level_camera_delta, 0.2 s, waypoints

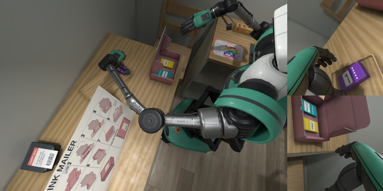R 305 601 679, -22 89 39, -90 -3 -43, 96, tips 15 -13 123, 21 105 124, 4 107 125, -13 107 121, -28 104 103. L -134 693 489, -19 96 18, -43 8 -90, 74, tips 15 -2 124, 21 -91 125, 4 -91 126, -13 -91 122, -28 -93 108. Base. Camera 1570, 2 93 37, 100 -2 0

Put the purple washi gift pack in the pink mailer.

R500500500t501500500i500499500m500500500r500500500l500501500 L496519502500499500489t500494500i500505500m500505500r500504500l500510502 B500500500
